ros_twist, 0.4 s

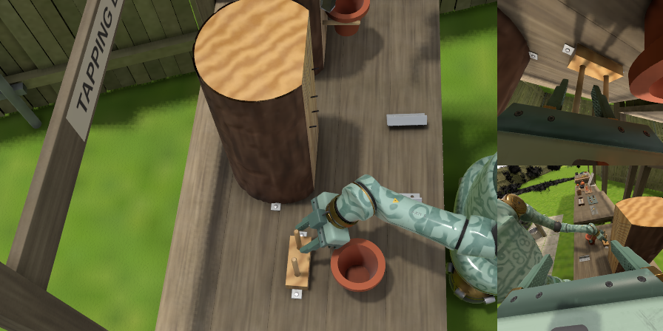R 464 -96 532, -17 91 -37, 98 20 5, 110. L 564 418 88, 58 26 -77, -41 91 0, 44. Base. Camera 370 871 1384, 25 -41 -88, -95 -27 -14

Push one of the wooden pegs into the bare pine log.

right_twist: {linear: {x: 0.000, y: 0.000, z: 0.000}, angular: {x: 0.00, y: 0.00, z: 0.00}}
right_gripper: {position: 0.110}
left_twist: {linear: {x: 0.032, y: 0.015, z: -0.044}, angular: {x: 0.00, y: 0.00, z: 0.01}}
left_gripper: {position: 0.044}
cmd_vel: {linear: {x: 0.000, y: 0.000}, angular: {z: 0.000}}
